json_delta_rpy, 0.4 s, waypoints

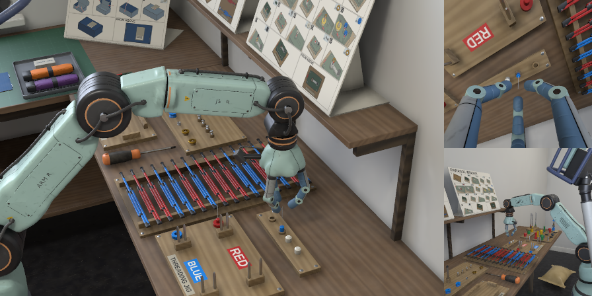R 580 -115 90, 0 -1 -100, 86 52 0, 25, tips 0 -21 147, 18 10 147, -17 10 146. Base. Camera 73 -1149 952, 29 80 -53, 93 -36 -4

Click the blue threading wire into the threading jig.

{"arm": {"position": {"x": 0.7, "y": 1.3, "z": -64.9}, "thumb": {"thumb_x": 0.0, "thumb_y": 0.6, "thumb_z": 0.1}, "index": {"index_x": -0.7, "index_y": -0.4, "index_z": 0.2}, "middle": {"middle_x": 0.7, "middle_y": -0.5, "middle_z": 0.2}}, "base": {"forward": -0.1, "left": -0.1, "turn_left": 0.0}}
